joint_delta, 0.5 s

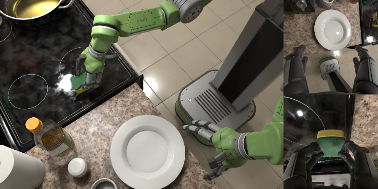R joints 4 25 31 52 147 97 68, 727 -262 93, 45 -9 -89, 21 98 0, 43, tips 18 -29 147, 18 30 147, -18 28 147, -18 -28 147. L joints 10 1 70 55 147 145 -154, 586 191 207, 27 -35 -90, -18 -93 31, 126, tips 18 74 147, 18 -74 147, -18 -74 147, -18 74 147. Torso joints 802. Camera 797 197 877, -24 -33 -91, -81 58 0

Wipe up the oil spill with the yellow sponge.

R570523441467565413467485t500505499i500494499m500496500r500503499
